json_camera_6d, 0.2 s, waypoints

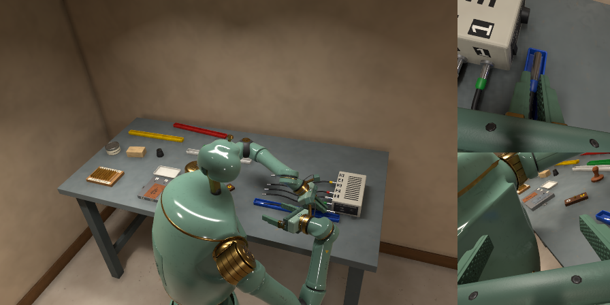R 174 223 1377, -74 -21 64, 67 -26 69, 110. L 408 241 1570, 74 65 15, -37 58 -72, 11. Base. Camera 1196, -10 -81 -58
{"right": {"position": [0.174, 0.223, 1.377], "rotation": [-0.025, -0.941, -0.337, 0.675, -0.265, 0.689], "gripper": 0.110}, "left": {"position": [0.408, 0.241, 1.570], "rotation": [0.559, -0.480, -0.676, -0.371, 0.585, -0.722], "gripper": 0.011}, "base": [0.000, 0.000, 0.000]}

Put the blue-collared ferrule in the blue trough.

{"right": {"position": [0.174, 0.223, 1.377], "rotation": [-0.025, -0.941, -0.339, 0.674, -0.266, 0.689], "gripper": 0.110}, "left": {"position": [0.410, 0.252, 1.578], "rotation": [0.562, -0.486, -0.669, -0.372, 0.574, -0.730], "gripper": 0.000}, "base": [0.000, 0.000, 0.000]}
